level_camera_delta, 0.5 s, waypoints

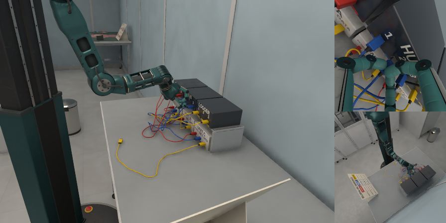R 111 456 1082, 72 65 25, 58 -37 -73, 6, tips 0 -16 138, -1 -1 128, -14 8 138. Base. Camera 596, 1 42 91, 100 -3 0

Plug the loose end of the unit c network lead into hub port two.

R506495502500500499494t500515490i500500500m518490487
